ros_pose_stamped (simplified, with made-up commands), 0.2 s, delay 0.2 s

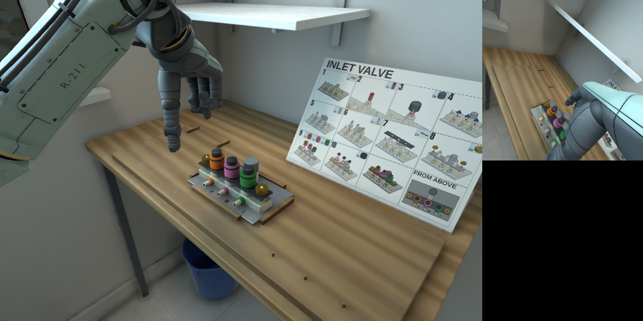R 331 -312 224, 0 0 -100, 92 -40 0, 82, tips 19 -13 147, 19 125 148, 8 52 90, -13 48 80. Base. Camera -176 -351 448, 85 -8 -52, -11 -99 -2
pose: {position: {x: 0.3306, y: -0.3118, z: 0.2239}, orientation: {x: -0.836, y: -0.549, z: 0.001, w: 0.001}}
gripper: {position: 0.0820}
thumb: {thumb_x: 0.0193, thumb_y: -0.0125, thumb_z: 0.1471}
index: {index_x: 0.0191, index_y: 0.1247, index_z: 0.1483}
middle: {middle_x: 0.0081, middle_y: 0.0524, middle_z: 0.0898}
ring: {ring_x: -0.0133, ring_y: 0.0484, ring_z: 0.0795}
base: {forward: 0.0000, left: 0.0000, turn_left: 0.000}

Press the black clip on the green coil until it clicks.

finished: true
